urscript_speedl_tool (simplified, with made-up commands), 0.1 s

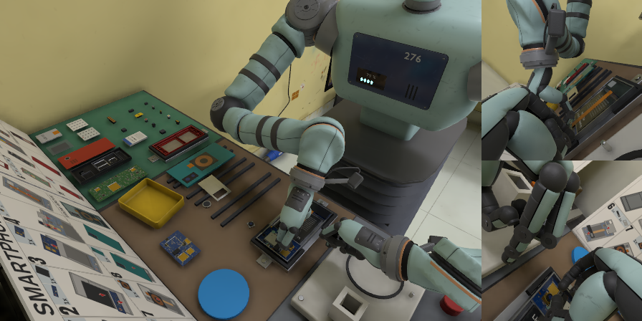R 100 506 360, -3 100 -4, -58 -5 -82, 2, tips 14 29 91, 15 50 92, 6 37 62. L 168 483 337, -33 89 33, 70 46 -55, 0, tips 18 -37 67, 14 -40 104, 5 -37 62. Base. Camera 537, 0 64 77, 100 -1 0

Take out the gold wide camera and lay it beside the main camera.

right: speedl(in_tool([0.000, 0.001, 0.024, 0.00, -0.04, 0.70]), a=5)
right: rq_move(248)
right: set_thumb([0.000, 0.000, 0.000])
right: set_index([0.000, 0.000, 0.000])
right: set_middle([0.000, 0.000, 0.000])
left: speedl(in_tool([0.000, 0.000, 0.000, 0.00, 0.00, 0.00]), a=5)
left: rq_move(255)
left: set_thumb([0.000, 0.000, 0.000])
left: set_index([0.000, 0.000, 0.000])
left: set_middle([0.000, 0.000, 0.000])
set_base([0.000, 0.000, 0.00])
